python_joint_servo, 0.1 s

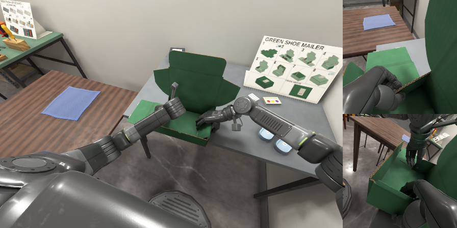R joints 66 23 -85 71 103 -55 -50, 468 -10 29, -12 2 -99, 4 100 2, 45, tips 15 28 123, 21 88 125, 4 88 125, -13 90 122, -27 90 109. L joints 28 21 -40 100 -4 -106 141, 501 214 39, 52 -15 -84, 10 -97 23, 0, tips 16 -43 123, 19 -55 125, 0 -56 125, -12 -46 119, -28 -53 109. Torso joints 320. Base. Head 20 51. Camera 75 27 624, 57 22 -79, 35 -94 -1
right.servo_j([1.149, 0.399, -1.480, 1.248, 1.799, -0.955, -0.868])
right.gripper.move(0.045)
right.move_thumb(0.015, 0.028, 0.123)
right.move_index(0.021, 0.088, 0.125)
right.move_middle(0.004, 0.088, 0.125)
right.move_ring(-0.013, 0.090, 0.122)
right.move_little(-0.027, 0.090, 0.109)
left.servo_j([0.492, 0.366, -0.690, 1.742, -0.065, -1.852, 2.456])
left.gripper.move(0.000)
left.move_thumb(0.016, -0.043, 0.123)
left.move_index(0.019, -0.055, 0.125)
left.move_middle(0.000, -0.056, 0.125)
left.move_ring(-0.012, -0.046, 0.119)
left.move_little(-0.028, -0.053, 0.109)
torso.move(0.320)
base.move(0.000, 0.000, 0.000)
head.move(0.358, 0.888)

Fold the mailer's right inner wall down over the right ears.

right.servo_j([1.132, 0.401, -1.453, 1.231, 1.831, -0.956, -0.923])
right.gripper.move(0.032)
right.move_thumb(0.015, 0.032, 0.122)
right.move_index(0.021, 0.085, 0.125)
right.move_middle(0.004, 0.087, 0.125)
right.move_ring(-0.013, 0.089, 0.122)
right.move_little(-0.026, 0.090, 0.109)
left.servo_j([0.489, 0.367, -0.685, 1.741, -0.059, -1.848, 2.458])
left.move_thumb(0.022, -0.080, 0.100)
left.move_index(0.019, -0.037, 0.117)
left.move_middle(0.005, -0.037, 0.114)
head.move(0.360, 0.886)
